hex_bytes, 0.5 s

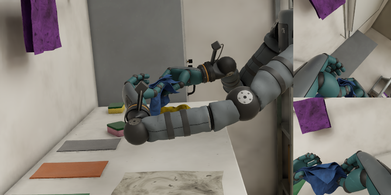R 33 215 1162, -64 52 -57, -76 -34 55, 2, tips 16 38 123, 21 56 125, 4 55 125, -13 52 122, -28 52 109. L 3 171 1078, 63 -16 76, 76 34 -55, 35, tips 15 -21 124, 21 -73 126, 4 -71 125, -13 -71 121, -28 -72 110. Camera 401, -2 19 98, 100 8 0

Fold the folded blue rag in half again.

77179667E83864F7D0FFF80080080080080080080080080080080080080080080085386174877E73B7F98B28038127FC7FF7FE8028027E88068047CA8008027B67FE
